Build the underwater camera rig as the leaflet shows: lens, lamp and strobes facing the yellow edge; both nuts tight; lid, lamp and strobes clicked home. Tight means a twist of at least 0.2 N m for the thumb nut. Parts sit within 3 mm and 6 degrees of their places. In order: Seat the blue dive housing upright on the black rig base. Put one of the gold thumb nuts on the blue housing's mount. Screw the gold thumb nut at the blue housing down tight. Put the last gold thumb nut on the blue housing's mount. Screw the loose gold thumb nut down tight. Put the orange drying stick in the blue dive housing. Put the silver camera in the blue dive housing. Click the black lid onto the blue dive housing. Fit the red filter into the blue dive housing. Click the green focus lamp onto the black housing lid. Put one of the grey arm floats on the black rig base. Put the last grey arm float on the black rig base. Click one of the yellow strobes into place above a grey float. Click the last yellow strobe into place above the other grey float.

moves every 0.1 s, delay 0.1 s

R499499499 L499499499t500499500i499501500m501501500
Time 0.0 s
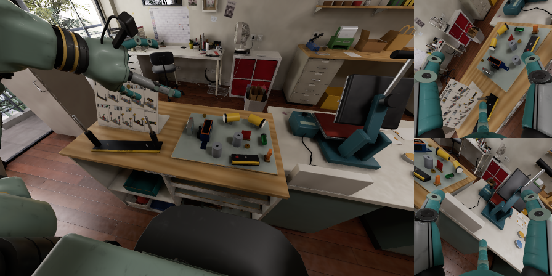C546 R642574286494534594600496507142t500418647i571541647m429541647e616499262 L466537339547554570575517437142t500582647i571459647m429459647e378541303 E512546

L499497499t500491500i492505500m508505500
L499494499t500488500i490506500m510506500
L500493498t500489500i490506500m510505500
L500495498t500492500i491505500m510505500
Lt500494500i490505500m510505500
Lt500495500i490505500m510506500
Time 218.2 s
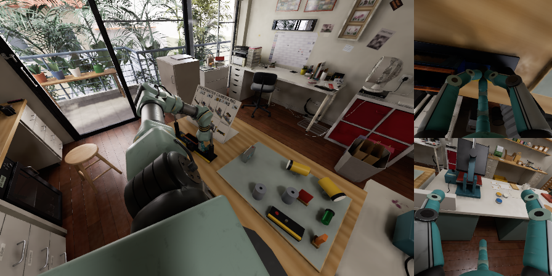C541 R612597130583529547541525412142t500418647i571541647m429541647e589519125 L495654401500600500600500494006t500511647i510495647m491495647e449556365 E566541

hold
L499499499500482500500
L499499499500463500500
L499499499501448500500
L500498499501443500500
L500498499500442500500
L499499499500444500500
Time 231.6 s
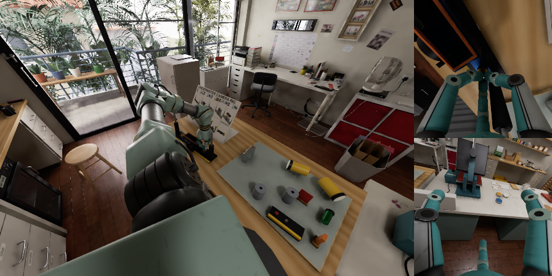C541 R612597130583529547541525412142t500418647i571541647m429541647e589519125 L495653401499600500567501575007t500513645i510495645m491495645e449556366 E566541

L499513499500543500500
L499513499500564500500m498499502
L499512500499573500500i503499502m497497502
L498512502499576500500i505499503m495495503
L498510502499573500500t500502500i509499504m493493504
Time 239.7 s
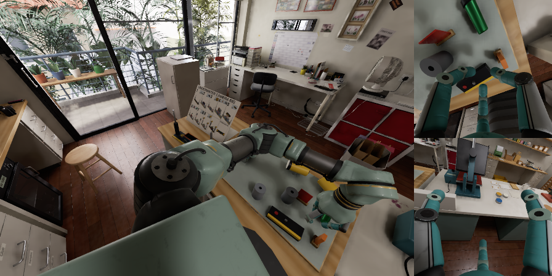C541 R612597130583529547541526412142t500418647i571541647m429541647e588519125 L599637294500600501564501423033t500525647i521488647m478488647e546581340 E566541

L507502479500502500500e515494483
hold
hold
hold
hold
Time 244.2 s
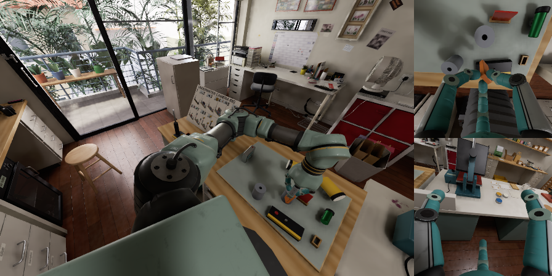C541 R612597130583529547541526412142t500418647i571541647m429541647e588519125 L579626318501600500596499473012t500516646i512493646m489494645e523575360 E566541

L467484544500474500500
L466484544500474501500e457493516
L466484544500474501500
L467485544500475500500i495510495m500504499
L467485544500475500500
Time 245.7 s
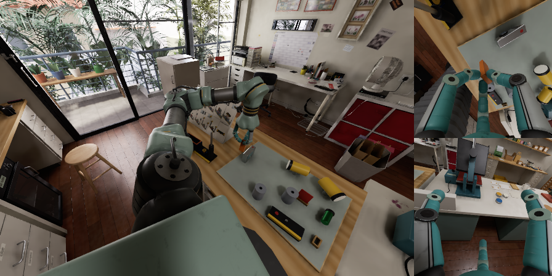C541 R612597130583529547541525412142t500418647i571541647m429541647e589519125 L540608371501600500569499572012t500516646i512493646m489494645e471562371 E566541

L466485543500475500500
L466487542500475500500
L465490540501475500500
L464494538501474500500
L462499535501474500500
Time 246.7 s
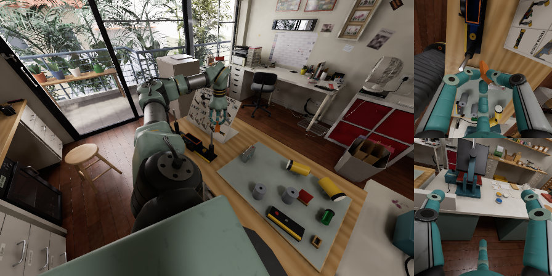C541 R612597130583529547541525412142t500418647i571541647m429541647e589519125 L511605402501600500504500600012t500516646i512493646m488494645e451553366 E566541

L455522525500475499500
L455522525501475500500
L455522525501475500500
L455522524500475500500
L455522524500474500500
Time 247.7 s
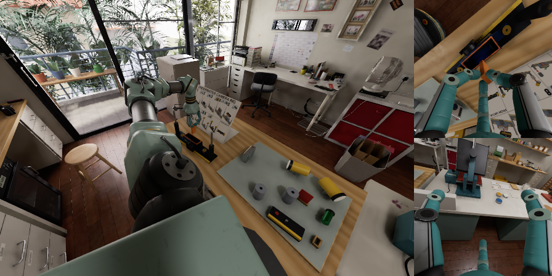C541 R612597130583529547541525412142t500418647i571541647m429541647e589519125 L476624423501600500437501578012t500516646i512493646m488494645e442550362 E566541

L480509510501489500500
L489504505
hold
hold
L499498499500500500500
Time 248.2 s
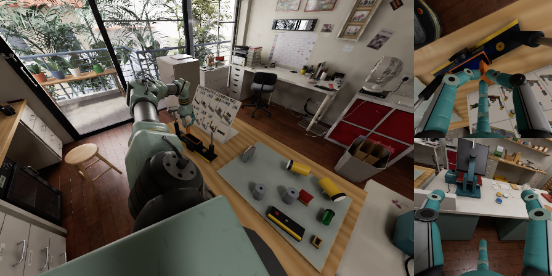C541 R612597130583529547541525412142t500418647i571541647m429541647e589519125 L468629427501600501426500567012t500516646i512493646m488494645e443552363 E566541

hold
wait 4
L500498497
hold
hold
hold
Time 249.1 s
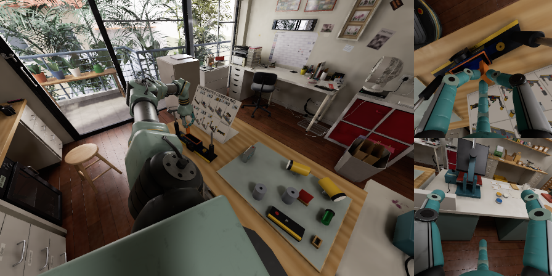C541 R612597130583529547541525412142t500418647i571541647m429541647e589519125 L468628427501600501426500567012t500516646i512493646m488494645e443551363 E566541

hold
L498501498501504500500
L497502497503508500500
L496504496504510501500
L496504496505511501500
L497504497504508501500
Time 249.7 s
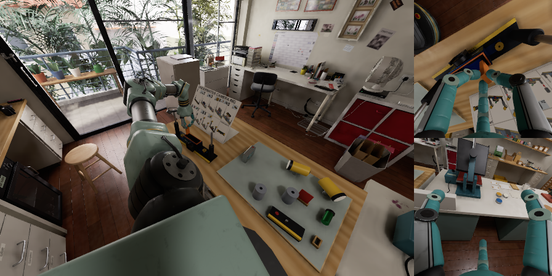C541 R612597130583529547541525412142t500418647i571541647m429541647e589519125 L467630426501600504432498573012t500516646i512493646m488494645e442550362 E566541

L497505498503506501500
L499506499
L499508499
L500508499
L499508499m500503500
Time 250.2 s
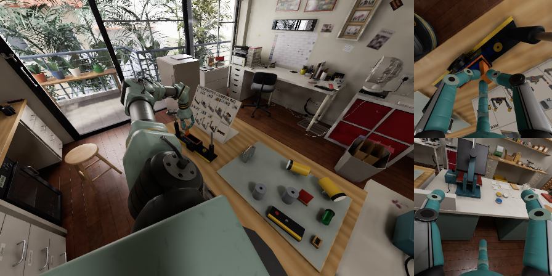C541 R612597130583529547541525412142t500418647i571541647m429541647e589519125 L466633426500600507437495577012t500516646i512493646m488494645e440550361 E566541

L499505499
hold
hold
hold
hold
L499496499
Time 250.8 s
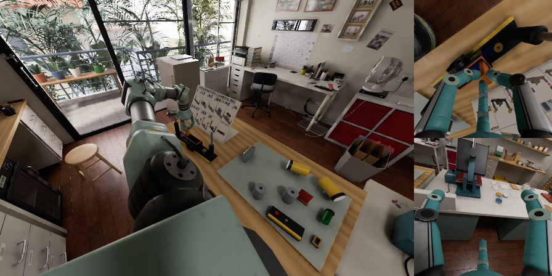C541 R612597130583529547541525412142t500418647i571541647m429541647e589519125 L466634427500600507437494577012t500516646i511493645m488494645e441550362 E566541

L499490499
L499485499
L499482499e495499498
L500486498
hold
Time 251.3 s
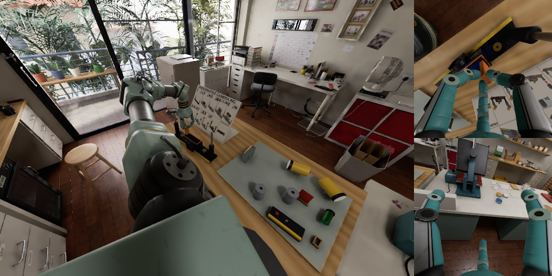C541 R612597130583529547541525412142t500418647i571541647m429541647e589519125 L466630426500600507437495577012t500516646i512493645m488494645e440549361 E566541

L499496499
hold
hold
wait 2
L500502499
L500506500
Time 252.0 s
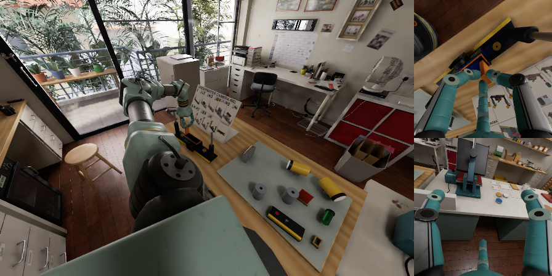C541 R612597130583529547541525412142t500418647i571541647m429541647e589519125 L466629426500600507437495577012t500516646i512493645m488494645e439550361 E566541

L500510500
L499511500
L499511499i496508497m501504499
L499509499
L499506499
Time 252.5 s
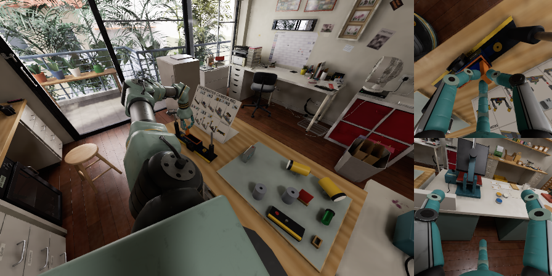C541 R612597130583529547541525412142t500418647i571541647m429541647e589519125 L466633426500600507437495577012t500516646i512493646m488494645e440551361 E566541

hold
hold
hold
L500509499
L500519499
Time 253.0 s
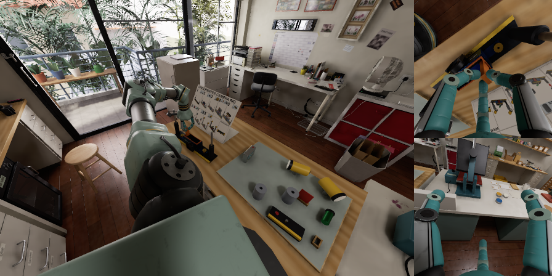C541 R612597130583529547541525412142t500418647i571541647m429541647e589519125 L466635427500600507437495577012t500516646i512493646m488494645e441551362 E566541

L500525499499500499500
L499523499
L499518499
L499512499
L500507499
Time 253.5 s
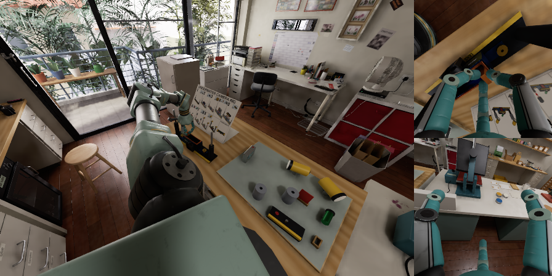C541 R612597130583529547541525412142t500418647i571541647m429541647e589519125 L466644426501600506437496577012t500516646i512493646m488494645e444554363 E566541

hold
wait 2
Lt500492496i496506497m500503499
Lt500497499i499502499m500501500
Lt500501500i501500500m499500500
Lt500502500i502499500m498499500
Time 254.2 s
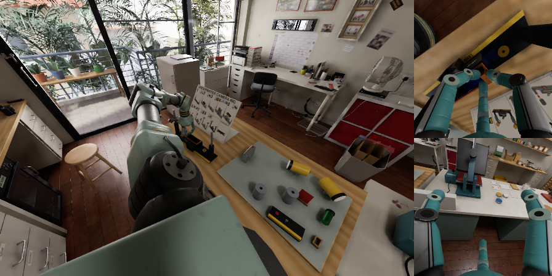C541 R612597130583529547541525412142t500418647i571541647m429541647e589519125 L467645427501600506437496577013t500516646i512493646m488494645e445555364 E566541

Lt500503500i503499500m497498500
Lt500504500i504498500m496498500
Lt500504500i505498501m495497501
Lt500502500i504498501
Li504498501m497498501
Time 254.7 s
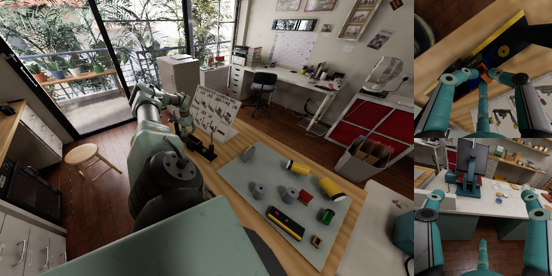C541 R612597130583529547541525412142t500418647i571541647m429541647e589519125 L467645427501600506437496577022t500521647i515491646m484491646e445555364 E566541

Li504498501
Li505497501
Lm499499500
Li505497501
Li505497502
hold
Li505497502
Li506497502
L499492498
L500479497i506497503
L510470495502500499500t500509500i514493502m493496500
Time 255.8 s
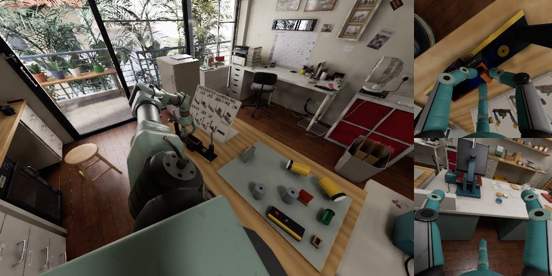C541 R612597130583529547541525412142t500418647i571541647m429541647e589519125 L467645427501600506437496577027t500522647i518489646m481489646e445555364 E566541

L528469493505499498500t500514500i511494500m488493500
L547476491508499498500i508496499
L559483490510498497500i503498499
L564488490511498497500
L566491489511498496500
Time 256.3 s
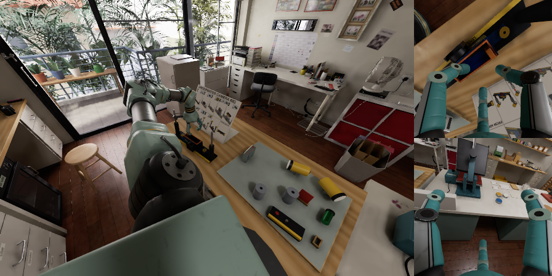C541 R612597130583529547541525412142t500418647i571541647m429541647e590519125 L479635425503599513436492576054t500535647i532482647m470483646e442551362 E566541

L566492489510498496500
L566492489510498495500
L565492489510498495500
L565492489509498496500
L565492489506498496500
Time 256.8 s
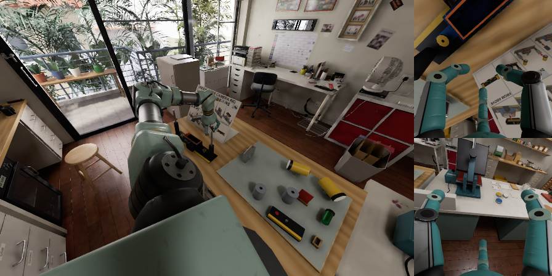C541 R612597130583529547541525412142t500418647i571541647m429541647e589519125 L506632421507596527433485573056t500536647i532482647m469482646e448554365 E566541

L566492489502498497500
L565493488498498498500e548517512
L564495484493498499500
L560499477490498500500
L555505468487498502500
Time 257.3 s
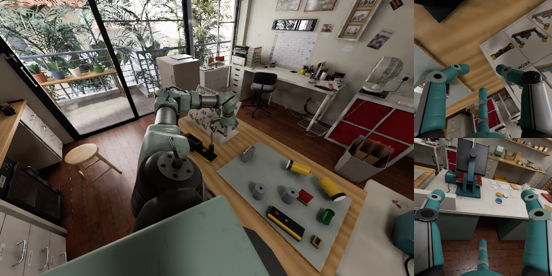C541 R612597130583529547541525412142t500418647i571541647m429541647e589519125 L533630417510595529430486570056t500536647i532482647m469482646e464562370 E566541

L549511459487498504500
L544514454486498505500
L540516453487498505500
L536515455488498505500
L531513461489499504500
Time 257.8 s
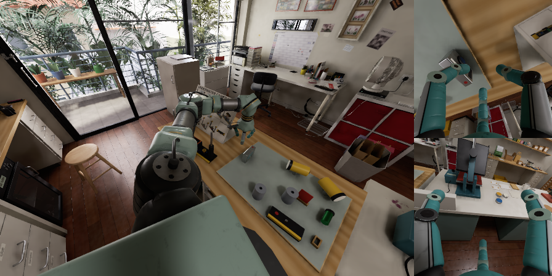C541 R612597130583529547541525412142t500418647i571541647m429541647e589519125 L553635401505599512429495570056t500536647i532482647m469482646e484567371 E566541

L525510469491499503500
L517506479494499502500
L509503488
hold
hold
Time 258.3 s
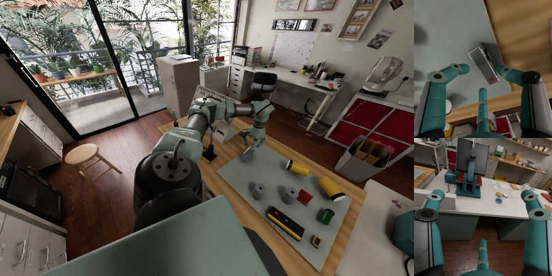C541 R612597130583529547541525412142t500418647i571541647m429541647e588519125 L563639389500600500428500569056t500536647i532482647m469482646e496571369 E566541

hold
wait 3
L498499500
hold
L498499501
hold
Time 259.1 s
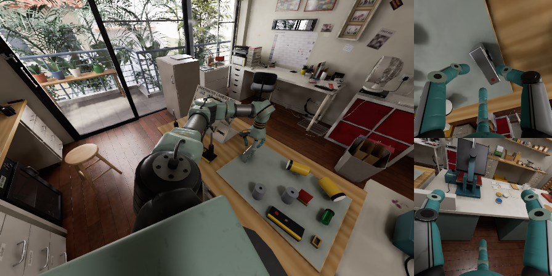C541 R612597130583529547541525412142t500418647i571541647m429541647e588519125 L563639389500600500427500569056t500536647i532482647m469482646e496571369 E566541

hold
hold
L498507500
L496515500500501500500
L495521500
L497520500
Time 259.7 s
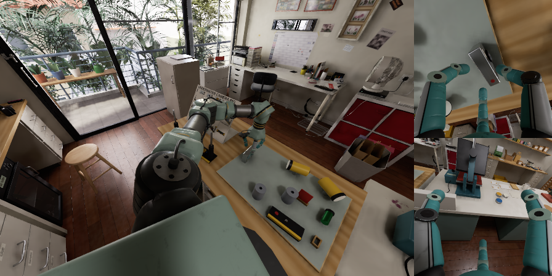C541 R612597130583529547541525412142t500418647i571541647m429541647e588519125 L563641389500600500428500569056t500536647i532482647m469482646e496572369 E566541

L498513500
hold
hold
hold
hold
Lt500491500i492504500m507504500
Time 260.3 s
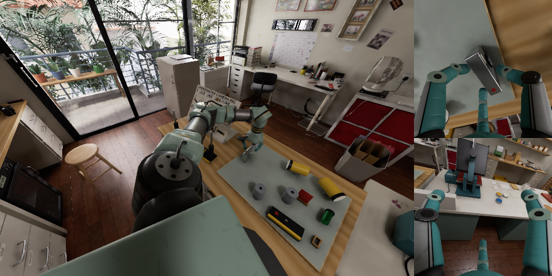C541 R612597130583529547541525412142t500418647i571541647m429541647e588519125 L562647389500600500428500569056t500536647i532482647m469482646e496574369 E566541

L499499500t500487500i489506500m510506500
Lt500487500i489506500m510506500
Lt500494500i495503500m509505500
Lt500500499i494504499m499500500
Lt500495498i495505498m503503498
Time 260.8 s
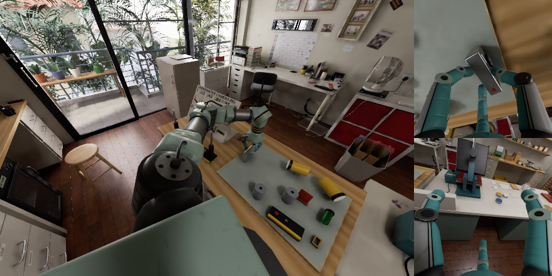C541 R612597130583529547541525412142t500418647i571541647m429541647e588519125 L562647389500600500428500569037t500526648i523485648m478486647e496574369 E566541

Lt500489496i490508495m507506496
Lt500485495i488509494m513510494
Li487510493m513509494
Lt500486495m510509495
L497491501500499500500
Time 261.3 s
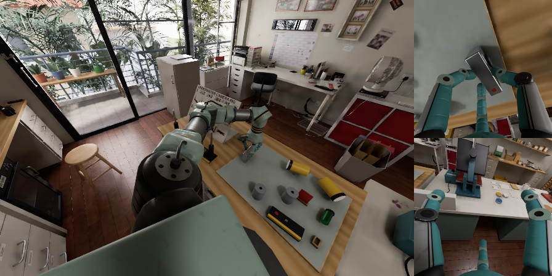C541 R612597130583529547541525412142t500418647i571541647m429541647e588519124 L562647389500600500428500569028t500525647i515487645m484487645e496574368 E566541

L495478503500497500500m507508496
L487466510500492500500
L477462518500485500500
L468462526500480500500
L464465530500477500500
